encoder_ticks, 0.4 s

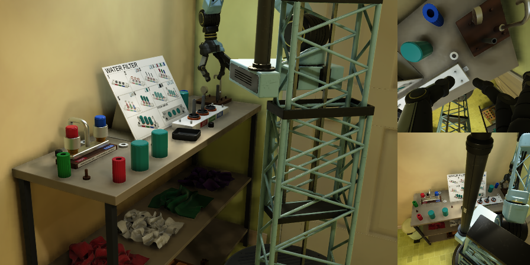R joints -30 39 -18 108 10 40 83, 654 148 1017, -6 -10 -99, 25 -97 8, 39, tips 0 -32 176, 30 125 157, 0 30 178, -30 124 157. Torso joints 636. Camera -1373 762 1400, 92 -25 -30, -25 -97 3
1709,2488,1845,3276,2165,2504,2991,39,0,-32,176,30,125,157,0,30,178,-30,124,157,636

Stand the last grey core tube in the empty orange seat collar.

1747,2552,1801,3177,2232,2524,3102,40,0,-32,175,30,125,157,0,30,178,-30,124,157,636
